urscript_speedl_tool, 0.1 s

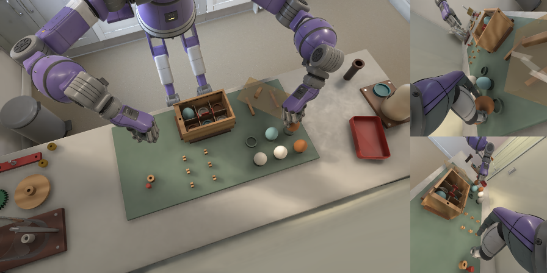R -209 657 272, -1 95 -31, 100 0 -4, 17, tips 15 24 124, 15 69 126, 6 43 74, -10 40 66. L 275 743 363, 21 89 -40, 89 0 46, 19, tips 15 -24 124, 14 -71 125, 6 -44 66, -10 -41 58. Base. Camera 825, -4 92 39, 100 4 0

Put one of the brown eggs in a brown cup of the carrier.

speedl(in_tool([0.000, 0.000, 0.000, 0.00, 0.00, 0.00]), a=5) # right
rq_move(209) # right
set_thumb([0.000, 0.000, 0.000]) # right
set_index([0.000, 0.000, 0.000]) # right
set_middle([0.000, 0.000, 0.000]) # right
set_ring([0.000, 0.000, 0.000]) # right
speedl(in_tool([-0.072, -0.034, -0.184, 0.06, 0.00, 0.12]), a=5) # left
rq_move(243) # left
set_thumb([0.000, 0.000, 0.000]) # left
set_index([0.000, 0.000, 0.000]) # left
set_middle([0.000, 0.000, 0.000]) # left
set_ring([0.000, 0.000, 0.000]) # left
set_base([0.000, 0.000, 0.00])
